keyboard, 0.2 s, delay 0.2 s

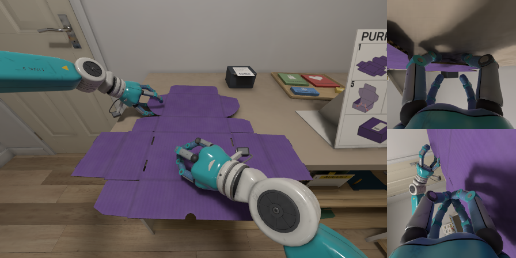R -26 260 213, -66 33 68, -46 54 -71, 3, tips 0 -8 122, 9 0 122, 0 8 122, -9 0 122. L -149 277 465, 62 65 44, -79 52 33, 52, tips 0 33 123, 33 0 123, 0 -33 123, -33 0 123. Base. Head 0 41. Camera 305, 0 66 75, 100 0 0

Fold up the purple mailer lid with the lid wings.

R> f7 w5 x3 thumb 0 -3 2 index 5 0 3 middle 0 5 3 ring -4 0 3
